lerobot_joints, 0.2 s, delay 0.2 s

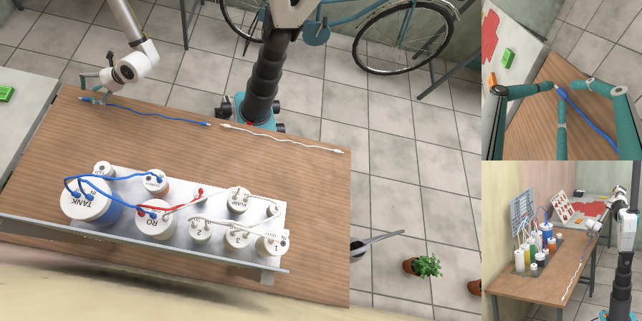R joints 66 104 -124 121 25 -80 -25, 142 -744 42, -21 -72 -66, 18 64 -75, 30, tips 0 -21 199, 19 11 200, -19 11 200. Torso joints 367. Base. Camera 808 -358 909, -36 17 -92, 13 98 13
{"j1.pos": 65.8, "j2.pos": 103.9, "j3.pos": -124.0, "j4.pos": 120.9, "j5.pos": 24.9, "j6.pos": -79.9, "j7.pos": -25.1, "grip.pos": 17, "thumb_x.pos": 0.0, "thumb_y.pos": -21.4, "thumb_z.pos": 199.3, "index_x.pos": 19.0, "index_y.pos": 10.5, "index_z.pos": 199.6, "middle_x.pos": -18.5, "middle_y.pos": 11.0, "middle_z.pos": 199.9, "t1.pos": 367.2, "forward.pos": 0.0, "left.pos": 0.0, "turn_left.pos": 0.0}

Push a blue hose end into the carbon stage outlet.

{"j1.pos": 65.9, "j2.pos": 103.3, "j3.pos": -123.7, "j4.pos": 118.9, "j5.pos": 25.5, "j6.pos": -79.0, "j7.pos": -25.6, "grip.pos": 17, "thumb_x.pos": 0.0, "thumb_y.pos": -20.9, "thumb_z.pos": 199.2, "index_x.pos": 19.1, "index_y.pos": 10.5, "index_z.pos": 199.6, "middle_x.pos": -18.6, "middle_y.pos": 11.1, "middle_z.pos": 199.8, "t1.pos": 367.2, "forward.pos": 0.1, "left.pos": -0.1, "turn_left.pos": 0.0}
